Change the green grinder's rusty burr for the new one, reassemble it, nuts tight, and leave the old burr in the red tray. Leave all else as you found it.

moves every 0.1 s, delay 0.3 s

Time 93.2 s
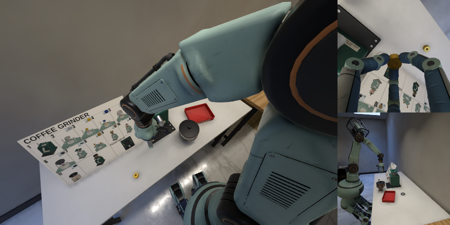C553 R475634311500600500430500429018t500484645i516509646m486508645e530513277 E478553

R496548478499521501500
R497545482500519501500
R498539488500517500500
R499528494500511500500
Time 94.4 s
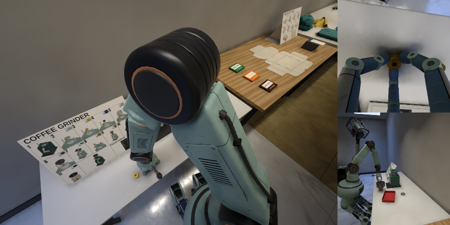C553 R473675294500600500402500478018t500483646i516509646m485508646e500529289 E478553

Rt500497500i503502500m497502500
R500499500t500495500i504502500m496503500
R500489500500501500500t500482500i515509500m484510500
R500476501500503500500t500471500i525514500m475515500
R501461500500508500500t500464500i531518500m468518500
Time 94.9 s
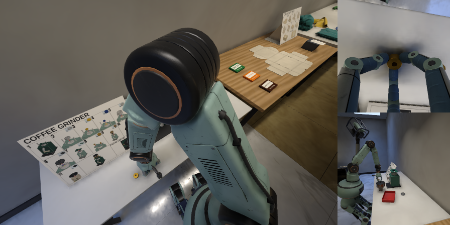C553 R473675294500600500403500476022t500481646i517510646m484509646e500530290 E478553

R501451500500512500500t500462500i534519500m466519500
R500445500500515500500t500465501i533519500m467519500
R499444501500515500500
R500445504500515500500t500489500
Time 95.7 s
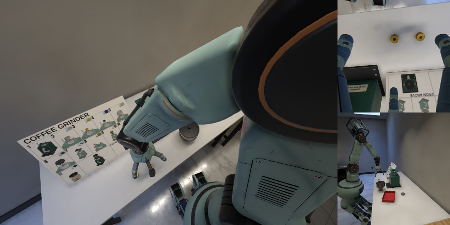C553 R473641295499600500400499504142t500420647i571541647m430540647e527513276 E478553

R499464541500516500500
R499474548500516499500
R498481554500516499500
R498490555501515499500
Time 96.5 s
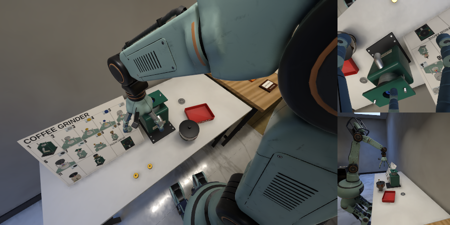C553 R471611327500600499413500549142t500418646i571541647m429541646e532512276 E478553

R498503554501515500500
R498511547501515500500
R499519538501514500500
R500524522501509500500
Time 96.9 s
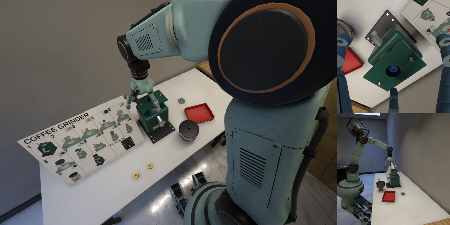C553 R470610351500600499427500568142t500418646i571541647m429541646e524518289 E478553

R500524507501505500500
R499514500
R500505499
hold
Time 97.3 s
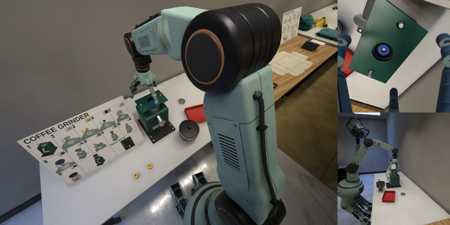C553 R470617367500600499441501580142t500418646i571541647m429541646e518526300 E478553

hold
Rt500506500i495497500m505497500
hold
Rt500505500
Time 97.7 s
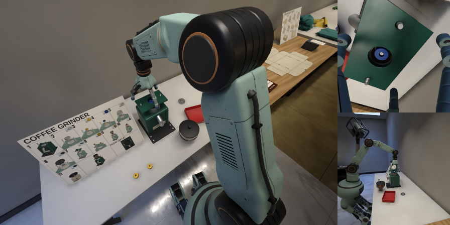C553 R470621367500600500442500581142t500418646i571541647m429541646e518527301 E478553

Rt500499500i497498500m504498500
Ri496498500m504498500
Rm504498500
Ri497498500m504498500
Ri497498500m504498500
Ri497498500m504498500
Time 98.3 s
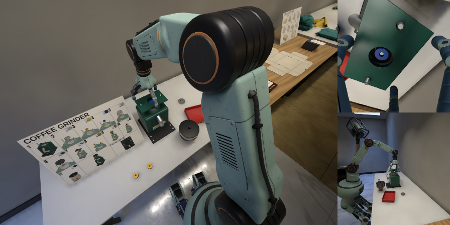C553 R470621367500600500442500581134t500421646i563537647m437536647e518527301 E478553

Ri497498500m504498500
Ri497498500m504498500
Ri497498500m504498500
Ri497498500m504497500
Ri497498500m504497500
Ri497498500m504497500
Ri496498500m504498500
Rm504498500
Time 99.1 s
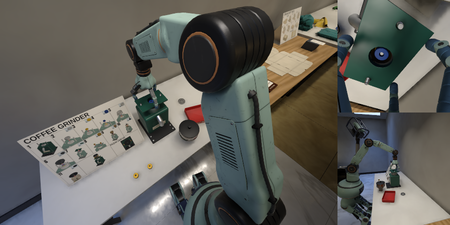C553 R470621367500600500442500581121t500421647i556532647m447531647e518527301 E478553

Ri496498500m504498500
Ri496498500m504497500
Rm499500500
Ri496498500m499500500
Ri496498500
hold
R500501500i496497500
hold
R500500500i496497500
hold
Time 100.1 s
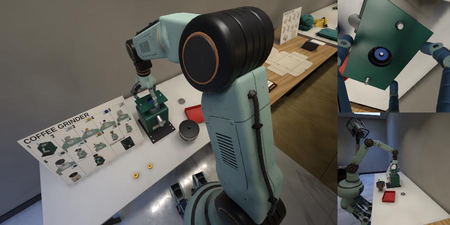C553 R470621367500600500442500581112t500421646i548529647m451529647e518527301 E478553

Ri496497500
Ri496497500
Rt500513501i495496500m506497500
Rt500519502i490493499m512493500
Rt500523502i484489498m518490499
R500499500t500519502i484487497m515489498
R500493501i486485497m511489498
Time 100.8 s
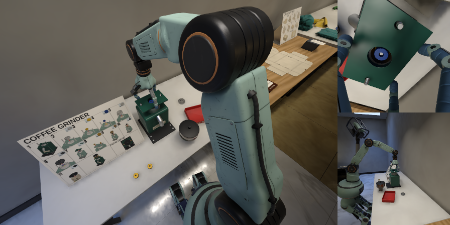C553 R470621367500600500442500581108t500421646i544527647m451528647e518527301 E478553

R500484500i490485498m506489499
R500471498t500519503i492485498m505489499
R499462493
R497467477i494485498m504488499
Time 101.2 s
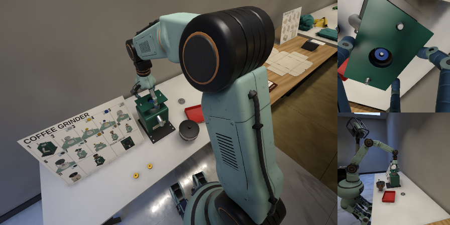C553 R470620367500600500442500582098t500425646i538528646m460528646e518527301 E478553

R495481459
R493495449
R493507447i495484498m503489499
R493518449
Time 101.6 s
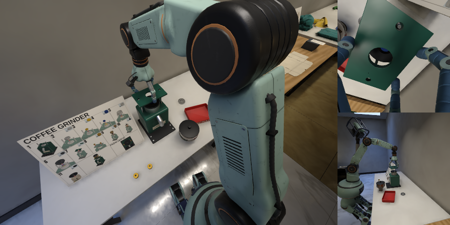C553 R469607362500600500442500581098t500425645i538528646m460527646e521522295 E478553

R494525453
R494532457i496484498m502488499
R494538461
R495541465
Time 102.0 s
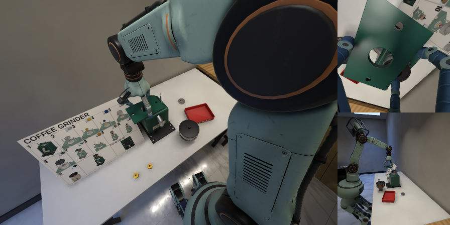C553 R466609340500600501442499581098t500424645i538527646m460527646e525516284 E478553

R496543466i496483498m501488499
R496544467
R496544468
R496544468
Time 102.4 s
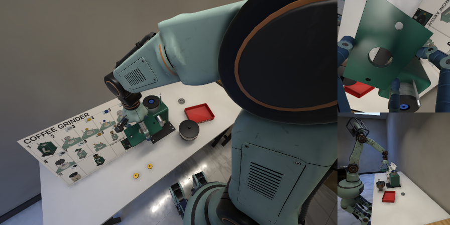C553 R464626323500600500442500582098t500424645i538527646m460527646e524515281 E478553

R495544468i496485498m500488499
R495544467
R496543469
R497540476
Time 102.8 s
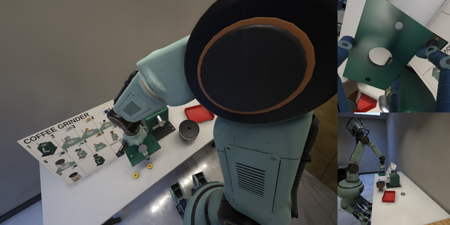C553 R463645309500600500442500582098t500424645i539526646m460527646e516518283 E478553

R498537483
R499527491
R500516497
R501507500
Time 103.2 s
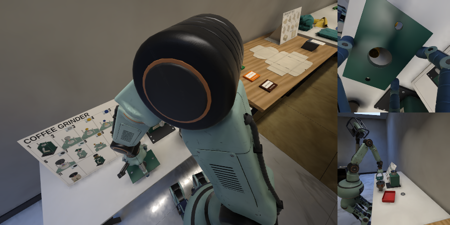C553 R461664296500600500442500582098t500424645i538526646m459526646e503526285 E478553

hold
hold
R500499500
hold
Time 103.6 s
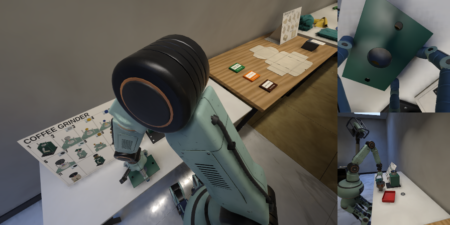C553 R461672293500600500442500582098t500423645i538526646m459526646e496531287 E478553

R500500500
Rt501521503m500488499
hold
hold
hold
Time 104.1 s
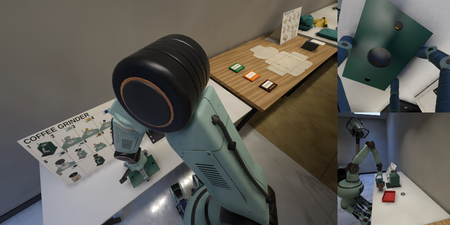C553 R461672293500600500442500582098t500423645i538526646m459526646e496531287 E478553

hold
Rt501520504i495487499m501491500
R500501500500499500500t501510503i497495500m500496500
R500502501500497500500t500499500i501500500m499500500
Rt500498500i503501500m498501500
Rt500496499i505502500m496502500
Rt500495500i518508500m483509500
R500499500t500492500i531514499m472514499
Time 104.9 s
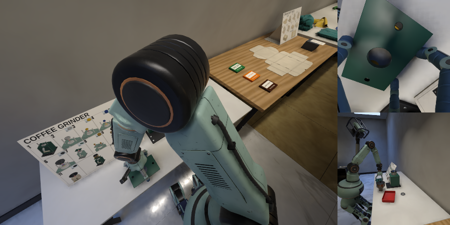C553 R461673294500600500441500580099t500422645i538527646m459526646e496531287 E478553

R501492500t500496502i525511500m478511500
R501486500t500501501i514505499
R500489499t500508502i503500500
Rt500508501m500499500
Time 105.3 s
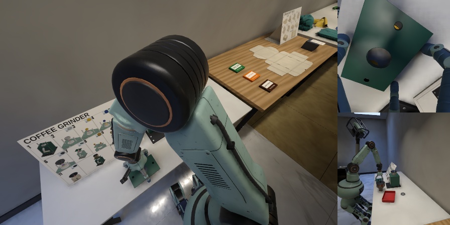C553 R461673294500600500440500580126t500415644i554534647m444534647e496531287 E478553

hold
hold
R502491506t500506500i495497500m505497500
R503480514t500512500i490494500m511494500
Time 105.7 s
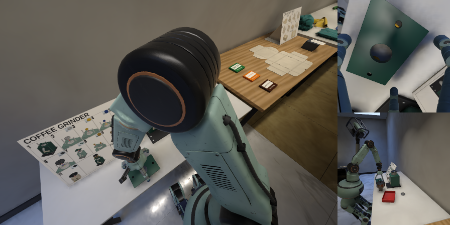C553 R461669293500600500440500580142t500420646i568539646m432540647e499528286 E478553

R504468522i490494500
R505459527500501500500t500509500i490494500m510495500
R506455530t500505500i491495500m509495500
R507455530t500504500i496498500m504498500
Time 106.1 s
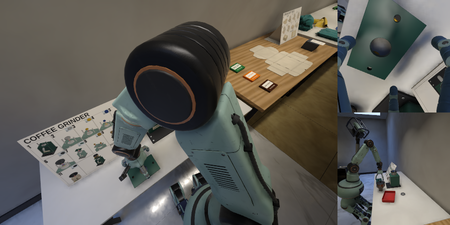C553 R461665296500600500440500580129t500427647i563537647m437536647e503526286 E478553

R506454530t500505500i496498500m504498500
R505454530t500501500i499499500m501499500
R505455530i493495500m507495500
R506455531t500502500i499499500m501499500
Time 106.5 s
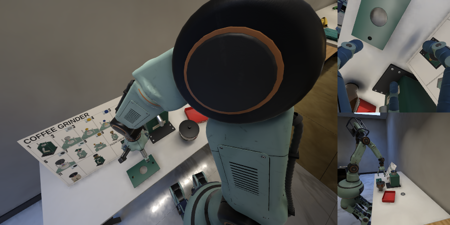C553 R464646309500600500441500580106t500437647i552530647m448530647e516518283 E478553

R506458532500501499500i497498500m503498500
R507459536t500510500i492496500m508496500
R508465540t500503500i501501500m499501500
R508471544m497502500
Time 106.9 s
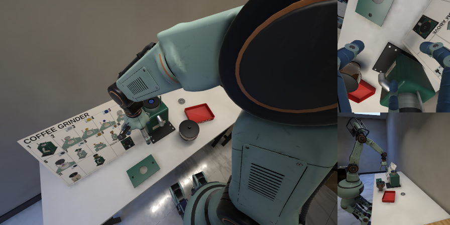C553 R466626322499600500440500580099t500438647i548528647m452527647e525515281 E478553

R509479549
R510489551501501500500
R509504549t500499500
R508519541
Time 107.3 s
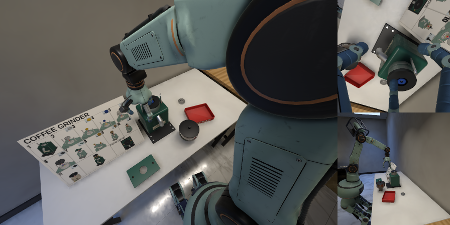C553 R469610339500600499441501581094t500444647i547527647m453527647e527515283 E478553

R505536525
R501546509
R500541501
R500528499
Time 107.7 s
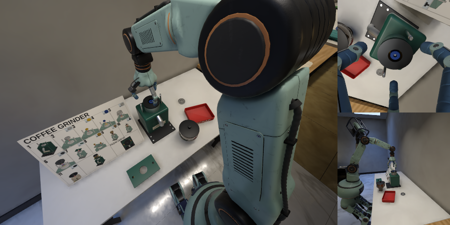C553 R473611360500600499442500581098t500443647i549528647m450529647e523521294 E478553

R500514499
hold
hold
R500500500
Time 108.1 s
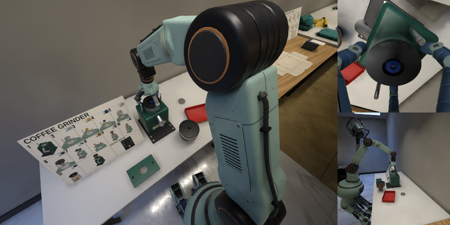C553 R473627362500600500442500581098t500443647i549529647m450529647e519525299 E478553

Rt500506500i496498500m504498500
hold
Rt500505500i496498500m504498500
Ri496497500m504498500
Ri496497500m504498500
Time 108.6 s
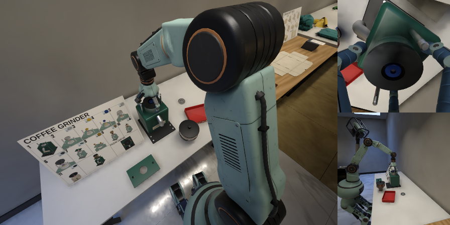C553 R473628362500600500442500581097t500443647i549528647m451528647e519525300 E478553

R500501500t500502500i496497500m504497500
Rt500504500i496498500m504497500
R500500500t500505500i496498500m504497500
Rt500505500i496498500m504498500
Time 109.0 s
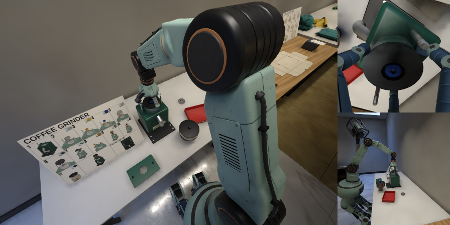C553 R473628362500600500442500581086t500448647i543525647m456526647e519525300 E478553

Ri495497499m505497499
Rt500513498i484491497m516491497
Rt500521495i473485492m527485492
R500498500t500524495i471483491m529483491
R500488500t500523495
R500475500
R500459500
R502447500
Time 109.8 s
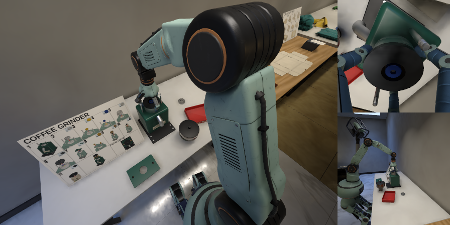C553 R473629362500600500442500581077t500453646i539523646m460524646e519525300 E478553

R510446502
R521455506500501499500
R537473511
R549491515
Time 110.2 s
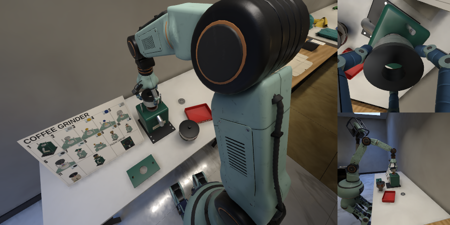C553 R473613362500600500442500581077t500453646i539523646m460523646e522522295 E478553

R554500516
R554504516500501500500
R553507515
R553510515
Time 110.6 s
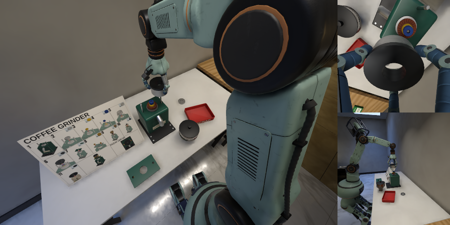C553 R488601367500600500442500582077t500453646i539523646m460523646e529518292 E478553

R552514515
R552517515500501499500
R549520515
R548523514
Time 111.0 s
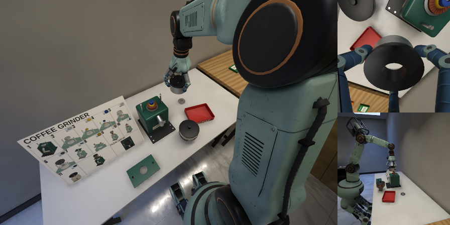C553 R511604374499600500443500582077t500453646i539523646m460523646e535518293 E478553

R547527514
R546529513
R544532513500501500500
R542534513
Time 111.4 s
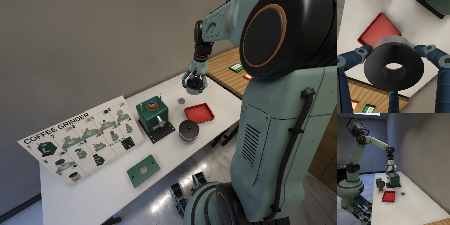C553 R533613380500600500444500583077t500453646i539523646m460523646e539520299 E478553

R542535513
R541534512
R540534512500501499500
R541535512
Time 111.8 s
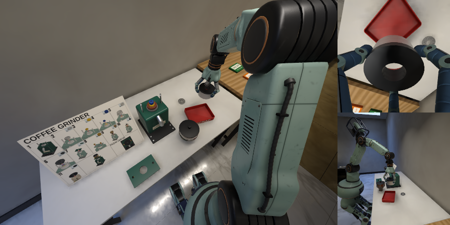C553 R552628386499600500444500583077t500453646i539523647m460523646e545526309 E478553

R541535512
R541535512
R540534512
R539534512501501499500
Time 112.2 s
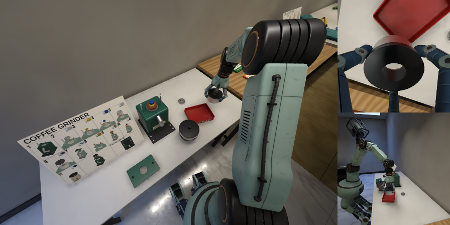C553 R570643392500600499445500584077t500453646i539523646m460523646e553536320 E478553

R532534510
R522532507
R511525503
R503515501
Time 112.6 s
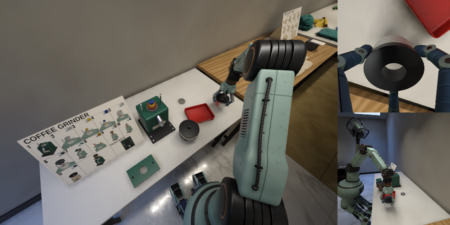C553 R588659397500600499445500584077t500453646i539523647m460523646e564549329 E478553

R500505500
hold
hold
R499499500
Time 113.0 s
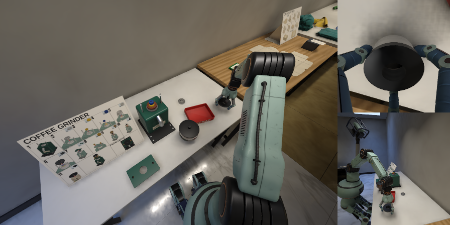C553 R594671399500600500446500584077t500453646i539523647m460523646e568558334 E478553

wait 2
R500501500500499500500t500512498i485491497m515491497
R500501500500498500500t500499500i500500501m500500501
Rt500498500i502501500m498501500
R500499500t500496500i504502500m497502500
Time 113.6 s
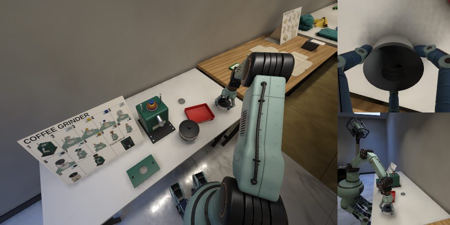C553 R594671399500600500446500584077t500453646i539523646m460523646e568558334 E478553

R500491500t500491500i510506500m491505500
R500482500t500490500m491505500
R500479499t500494500m494504500
R500481500t500499500i502501500
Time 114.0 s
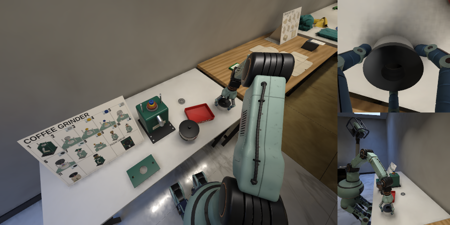C553 R594671399500600500444500583082t500450646i542524647m458524647e568558334 E478553

R500488500
hold
hold
hold
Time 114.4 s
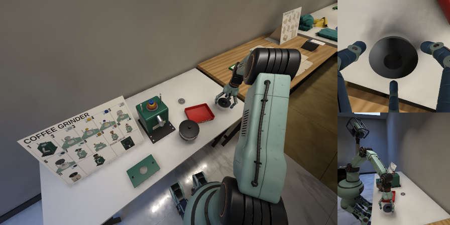C553 R594663399500600500444500583100t500441647i550529647m450529647e567553331 E478553

R491494497500506500500t500513500i491495500m510494500
R481486494500514500500
R469476491500522500500t500511500i491495500m510494500
R461471489500527500500t500511500i490494500m510494500
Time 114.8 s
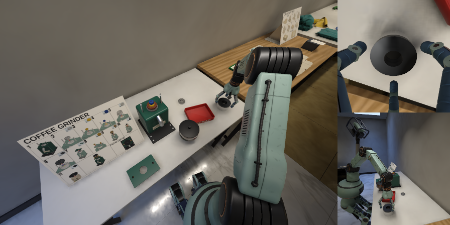C553 R594662399500600500445500584099t500442647i550529647m450529647e567553331 E478553

R457468488500530500500t500511500i490494500m510494500
R457468487500531501500t500511500i490494500m511494500
R457467487500532501500t500512500i489493500m511494500
R458467487500531501500t500511500i488493500m511494500
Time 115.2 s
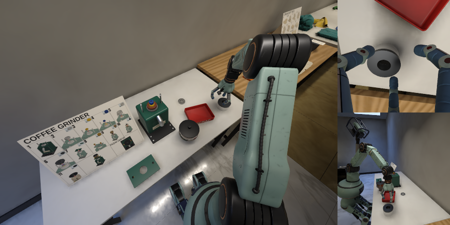C553 R580651395501600500476500597070t500458647i538522647m463522647e560543326 E478553

R457467487499530501500t500506499i492495498m507496498
R457468487499531500500t500504500i495498500m504497500
R457469488500531500500t500507498i491495497m508495497
R456469488500531501500t500514495i483490493m517490493
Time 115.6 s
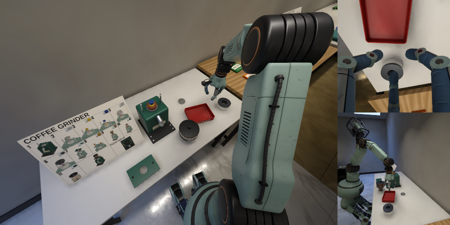C553 R561637389500600501524499597042t500472647i526515647m475515647e550531316 E478553

R456471487500531501500t500504499i494497498m505497498
R454474486500531501500t500495502i505503502m495503502
R451476485500532501500
R451478485500532501500
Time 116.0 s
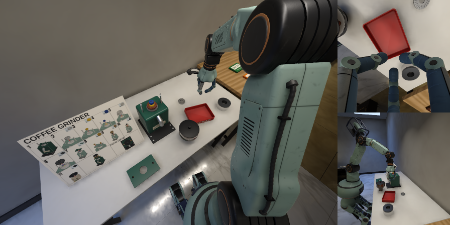C553 R542623383500600500565499576017t500482644i513508643m486508643e542524306 E478553

R450481486500531500500
R449484486500531500500
R448488485500532501500
R448491484500532501500
